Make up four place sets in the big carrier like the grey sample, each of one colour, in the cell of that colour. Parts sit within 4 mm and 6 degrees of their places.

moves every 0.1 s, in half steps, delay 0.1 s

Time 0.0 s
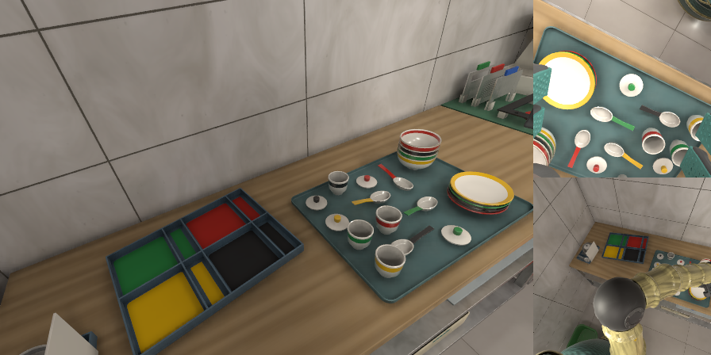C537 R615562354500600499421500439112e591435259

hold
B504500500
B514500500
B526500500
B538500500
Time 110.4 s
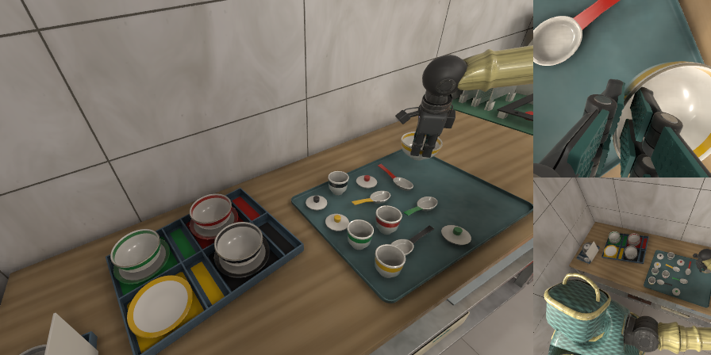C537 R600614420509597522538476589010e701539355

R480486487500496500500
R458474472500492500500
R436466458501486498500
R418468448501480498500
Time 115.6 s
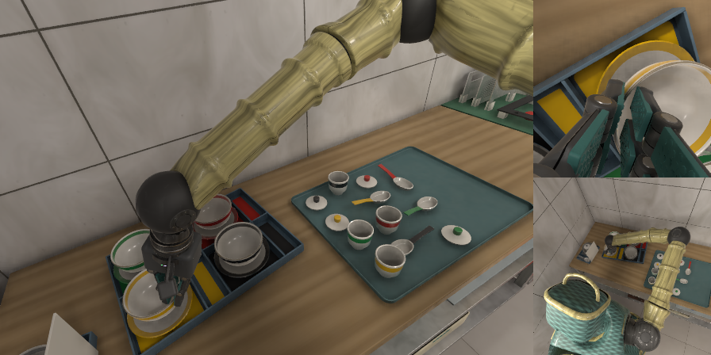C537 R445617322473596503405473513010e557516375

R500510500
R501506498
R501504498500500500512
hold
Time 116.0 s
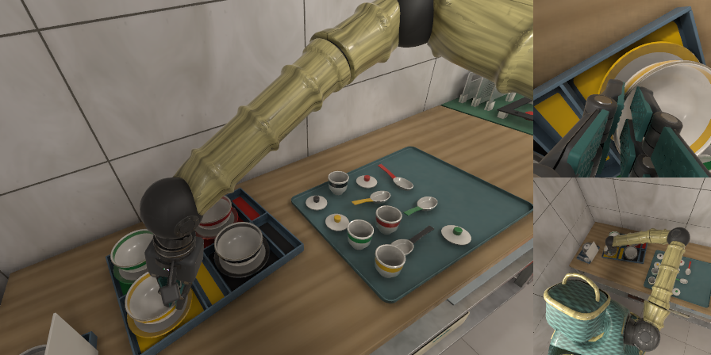C537 R445619321473596503405472513010e557518375

hold
hold
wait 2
R507480503
R519460511
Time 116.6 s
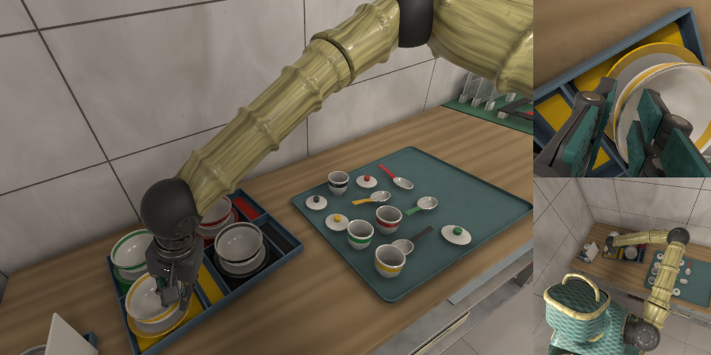C537 R445620321473596503405473513022e557518375

R542454534500506500500
R562462556499512497500
R574472570498514495500
R578478575499516493500e590488525
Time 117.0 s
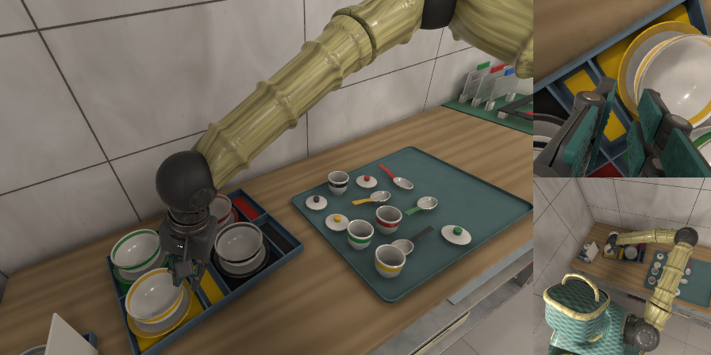C537 R454611329473596504405473517022e568512378

R578484575499518493500
R578486575497518492540
R579490577497520492540
R582494576498522490540
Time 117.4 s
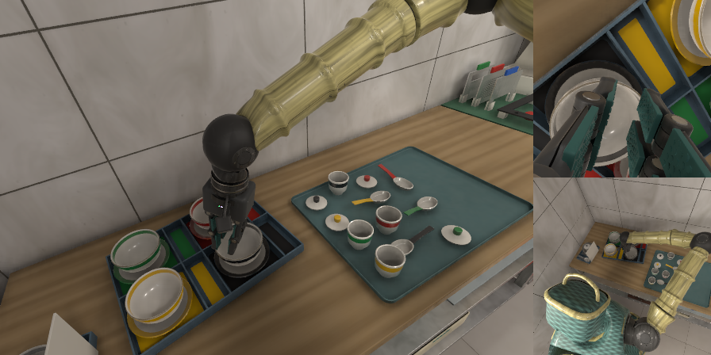C537 R471607345478597506407478530022e589509383

R580494575498524490540
R579496577498524490517e582506508
R579498577495524491500
R581502578495526491500
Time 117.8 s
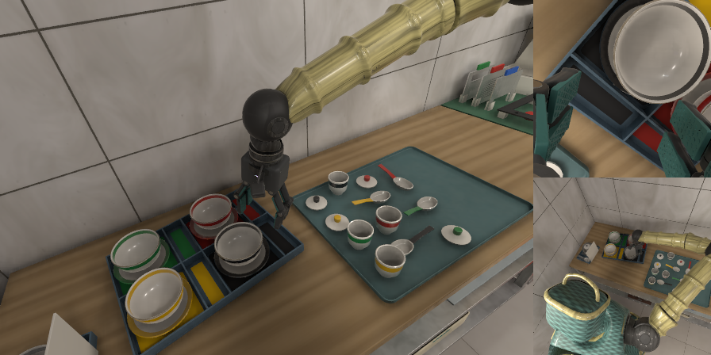C537 R489606362485599507413484546078e608509385

R581502578495526491500
R578504575495524491500
R578506575497522492500
R580508575497520492500
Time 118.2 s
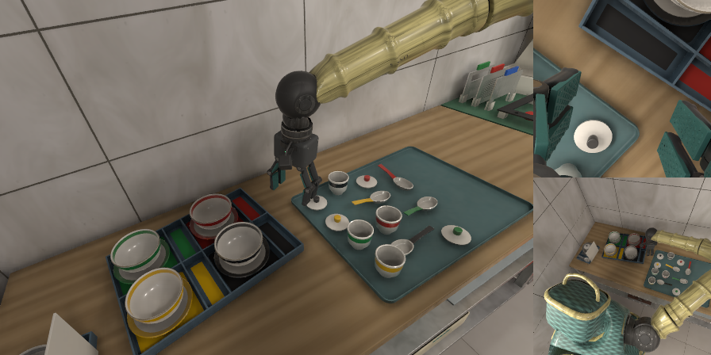C537 R508606379492600504422491562078e626511385

R580510575496520494500e566522495
R578514575496518494500e566526495
R576520574496516494500
R573524568496514494500
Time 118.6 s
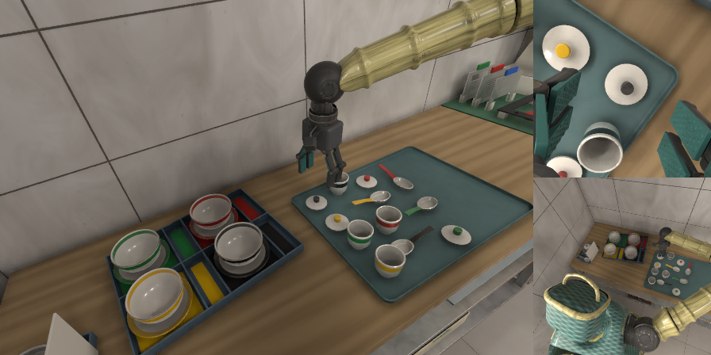C537 R525608395497600502432496574078e642516384

R557524554497512497500
R540522538499508497500
R520514518
R505504504
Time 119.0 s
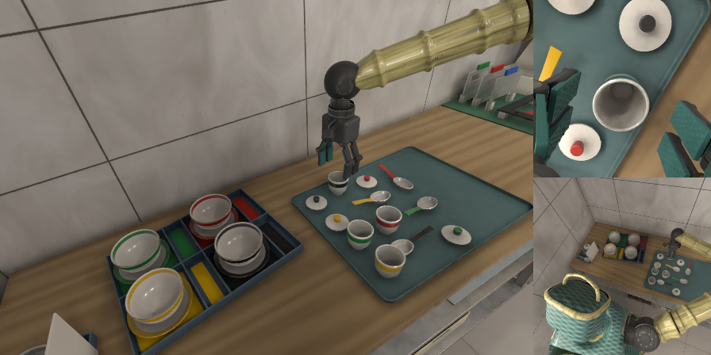C537 R539614408499600499439500579078e650520382

hold
hold
hold
hold
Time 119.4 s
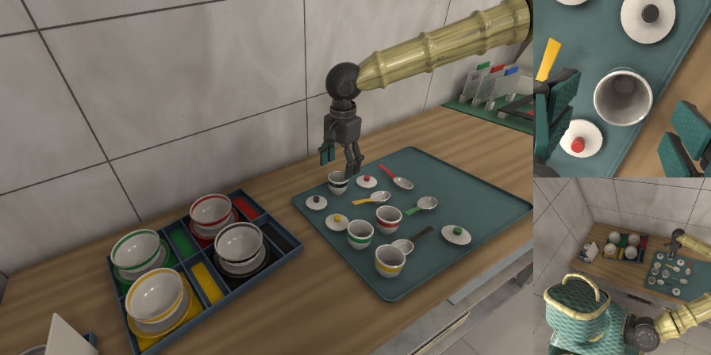C537 R539614408500600499439500579078e651520382

R500514500
R498526499502500501500
R498532499
R500530500
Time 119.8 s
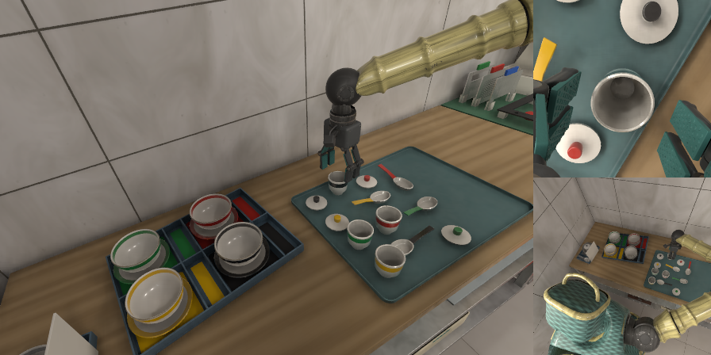C537 R539618408499600500439500579078e650521383

R500522500
R498514499
R498508499
hold
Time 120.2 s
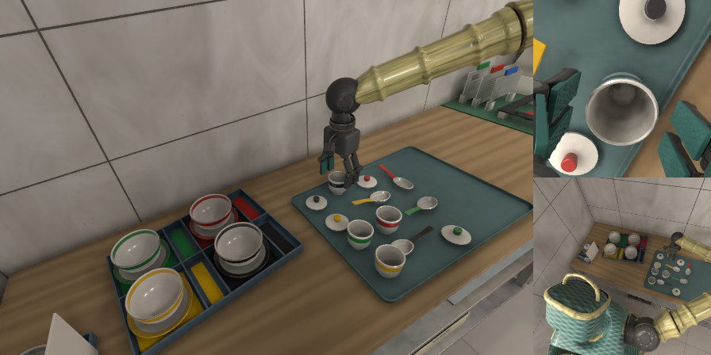C537 R539623409499600500439499579078e649522383

hold
R499498497500500500460
R499498497500500500460
R501500498500500500460
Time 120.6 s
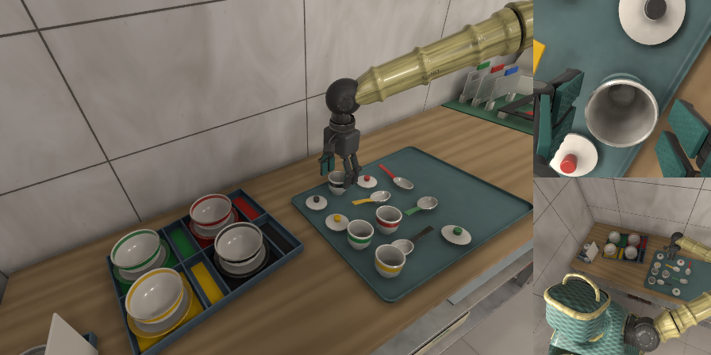C537 R539623408499600500439499579064e649522383

R500500500501500498460
R500500500501500498490
R498500499500500500490
R501492498500500500490
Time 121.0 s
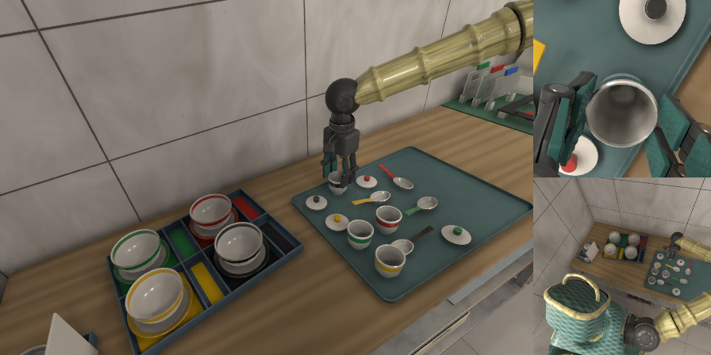C537 R539623409500600500439500579054e649522383

R501478498
R498464499
R498456499
R499464497
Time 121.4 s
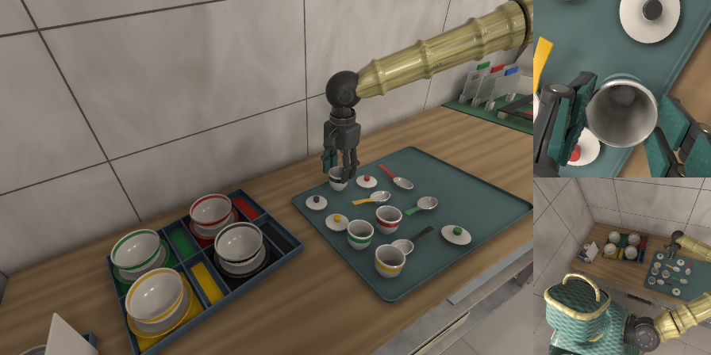C537 R539618409500600500439499579054e650521383

hold
R498496499
hold
hold
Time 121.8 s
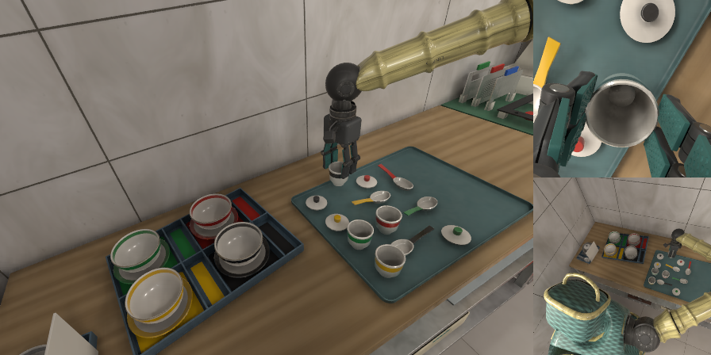C537 R539615408500600500439500579054e650519382

hold
hold
hold
R499498497
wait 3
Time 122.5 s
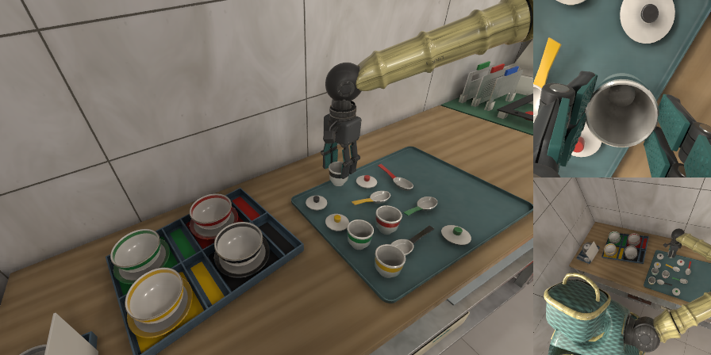C537 R539614408500600500439500579054e650519382

R485482489500498500500
R468466474500494500500e481488503
R449458457500488500500e467484505
R435462445500482500500
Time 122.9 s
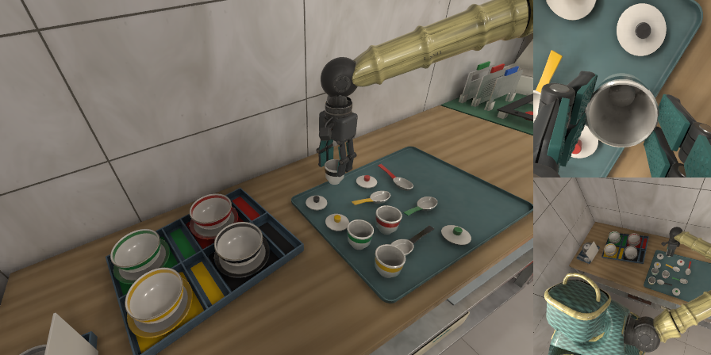C537 R535610405500600500437499577054e648518382

R425466438500478500500
R421470436500474500500
R421474436500472500500
R422478434499470502500
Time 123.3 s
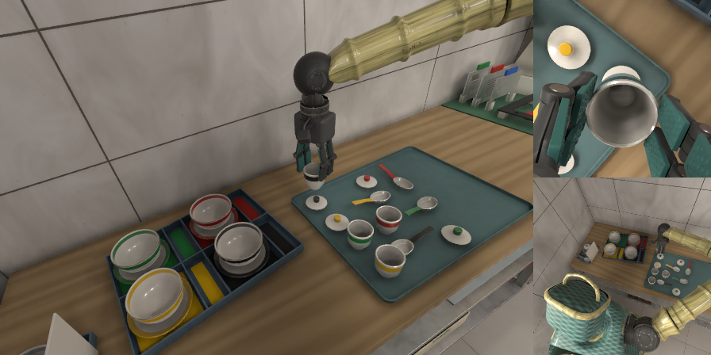C537 R518602391500600501424499565054e635512384

R422484434499468502500
R419486435499468502500e420494503
R419490435500468500500
R420494434500468500500
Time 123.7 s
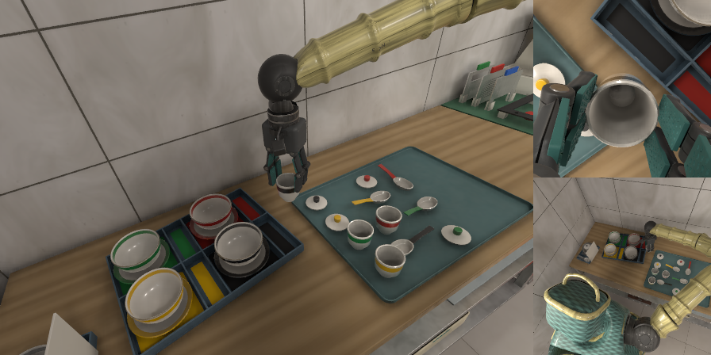C537 R500599377499600500410499544054e618508385

R420496434499472502500
R420502434499474502500
R425510438499476502500
R430516442500480500500
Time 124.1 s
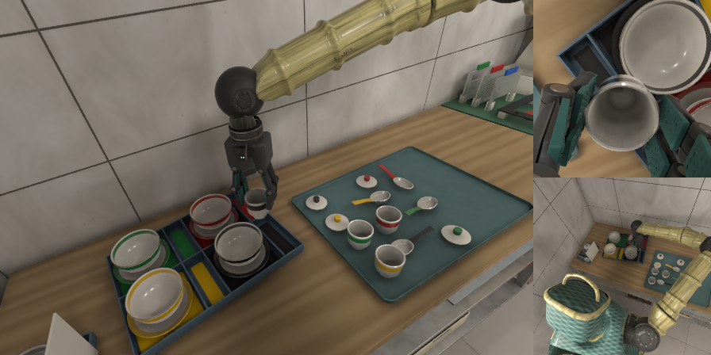C537 R483599363499600500403499524053e598507384

R444522455500486500500
R462524468499490502500
R481514485
R495504496
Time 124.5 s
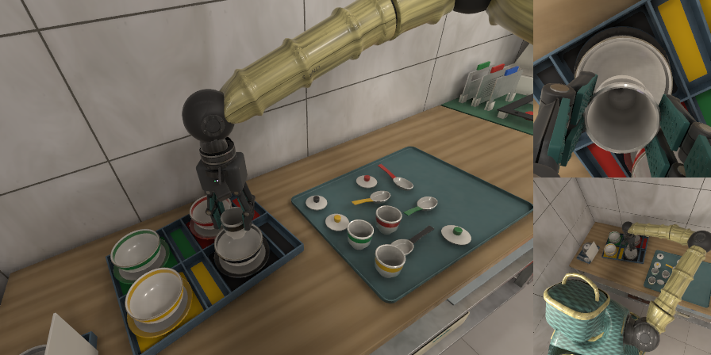C537 R471604354499600500401500514053e583509382

hold
hold
R503512499501500498500
R503526497
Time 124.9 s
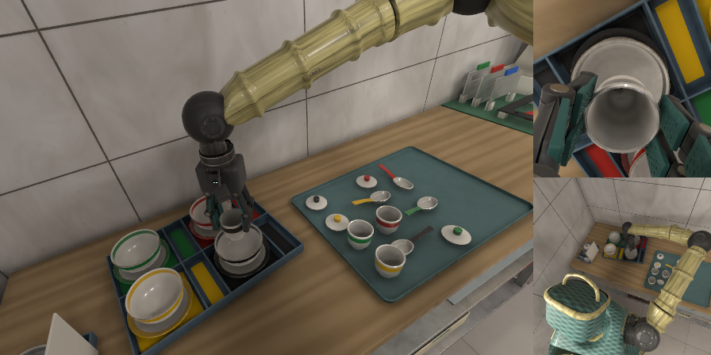C537 R471604354499600499401499514053e583509382

R502536496503498499500
R501538498503498499500
R501534498
R500530500e494520504
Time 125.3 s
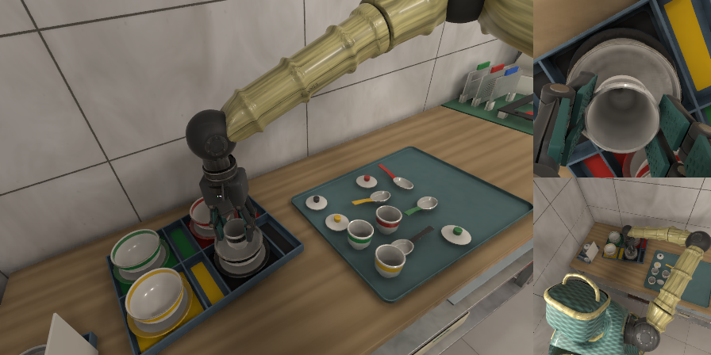C537 R472613353500600501401500513053e580512382

R500526500e496520505
R500520500
R500512500
R501508498
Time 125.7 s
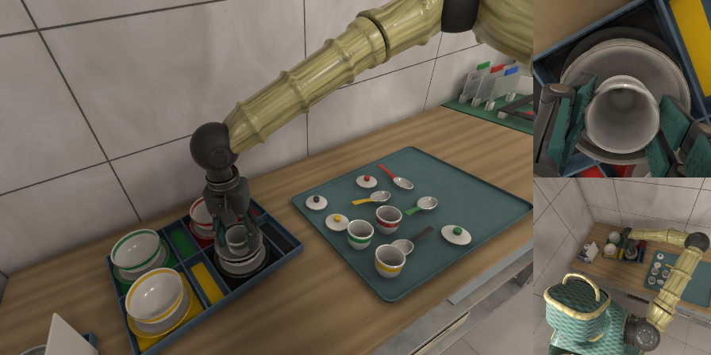C537 R472618354500600501401500513053e579516383

R501504498
R500502500501500498513
hold
hold
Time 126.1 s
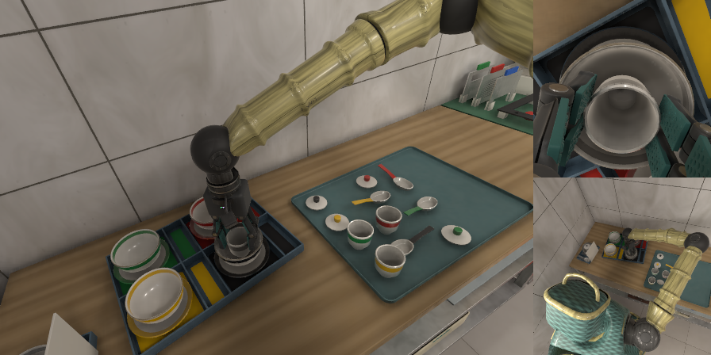C537 R472619354501600501401501513062e579516383

R501500498
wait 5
R500502500
hold
hold
R503482499499502502500
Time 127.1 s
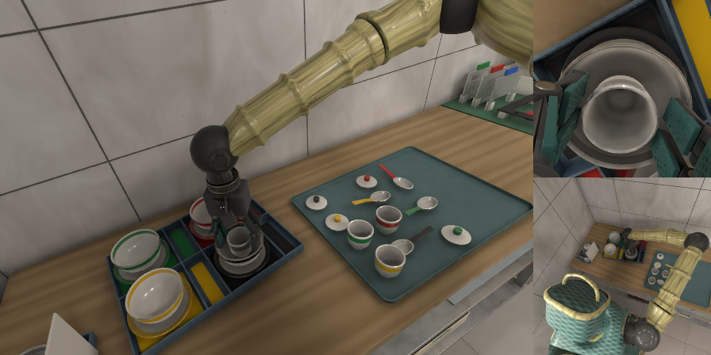C537 R472619353501600501401501513066e579516383

R511464496
R539454491
R569456487500498500500
R588464485500496500500
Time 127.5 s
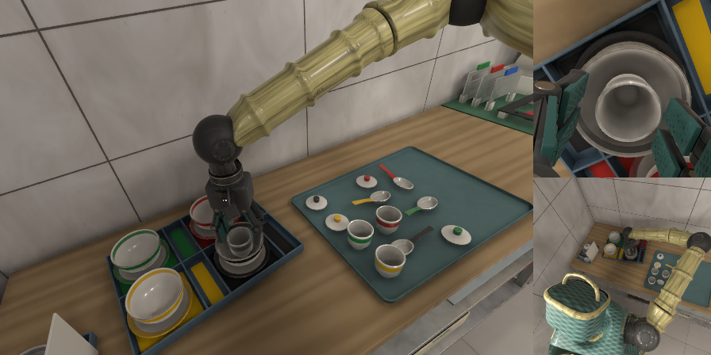C537 R476613353500600501401500514067e584513383

R595474483498496499511
R599484481
R600490481498498499500
R602494482500496500500e596500501
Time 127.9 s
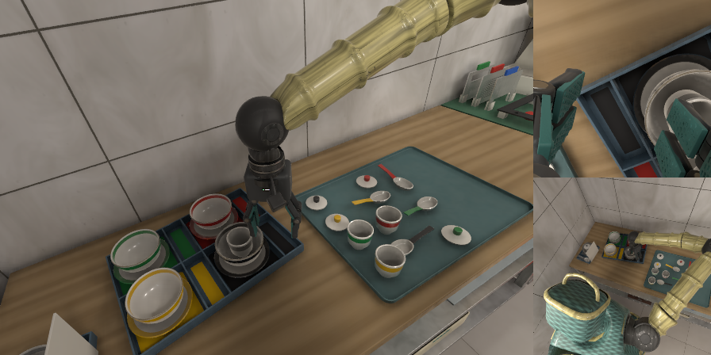C537 R499606348499600500401499511078e609507385

R602498482499496497500e594508501
R600502482499496497500e593510498
R600504482499496497500e595514494
R600510481499496497500
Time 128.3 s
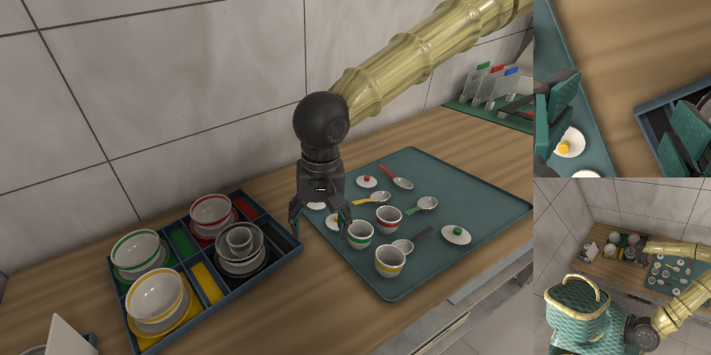C537 R519606345499600501400499509078e625509385

R600516481
R596522482498498499500
R588528485498496499500
R569530487
